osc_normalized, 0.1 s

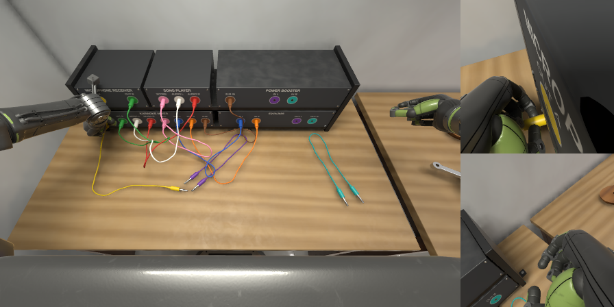R 461 -429 263, 54 51 -66, 56 -81 -17, 14, tips 17 26 106, 17 67 108, 6 43 74, -10 40 66, -22 39 59. L 578 463 54, 44 -14 -89, 5 -98 18, 0, tips 14 -38 104, 18 -59 107, 7 -45 62, -10 -43 56, -22 -42 51. Base. Head 0 58. Camera 88 0 638, 53 0 -85, 0 -100 0

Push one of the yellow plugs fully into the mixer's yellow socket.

[-0.002, 0.000, 0.001, 0.000, 0.000, 0.000, 0.70, 0.000, 0.000, 0.000, 0.000, 0.000, 0.000, 0.000, 0.000, 0.000, 0.000, 0.000, 0.000, 0.000, 0.000, 0.000, 0.012, 0.000, 0.001, 0.000, 0.000, 0.000, 1.00, 0.000, 0.000, 0.000, 0.000, 0.000, 0.000, 0.000, 0.000, 0.000, 0.000, 0.000, 0.000, 0.000, 0.000, 0.000, 0.000, 0.000, 0.000, 0.000, 0.000]
